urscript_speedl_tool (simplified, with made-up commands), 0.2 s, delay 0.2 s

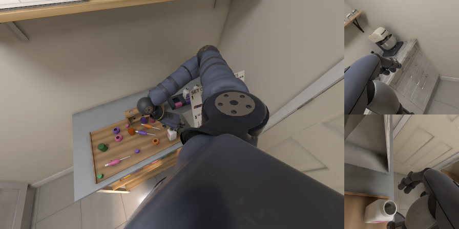R 1 549 308, 0 100 0, 100 0 5, 63, tips 15 8 124, 24 85 125, 6 86 125, -10 40 66, -21 39 60. L -553 318 -188, -33 94 10, 90 34 -26, 96, tips 15 12 123, 21 -106 124, 4 -106 125, -13 -107 122, -28 -104 102. Base. Head -54 55. Camera 703, 0 82 57, 100 0 0

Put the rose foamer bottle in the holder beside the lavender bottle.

right: speedl(in_tool([0.000, -0.001, 0.076, 0.00, 0.00, 0.00]), a=5)
right: rq_move(169)
right: set_thumb([0.000, 0.016, 0.001])
right: set_index([0.000, -0.023, 0.000])
right: set_middle([0.000, -0.022, 0.001])
right: set_ring([0.000, 0.000, 0.000])
right: set_little([0.000, 0.000, 0.000])
left: speedl(in_tool([0.000, 0.000, 0.000, 0.00, 0.00, 0.00]), a=5)
left: rq_move(0)
left: set_thumb([0.000, 0.000, 0.000])
left: set_index([0.000, 0.000, 0.000])
left: set_middle([0.000, 0.000, 0.000])
left: set_ring([0.000, 0.000, 0.000])
left: set_little([0.000, 0.000, 0.000])
set_base([0.000, 0.000, 0.00])
set_head([0.00, 0.00])
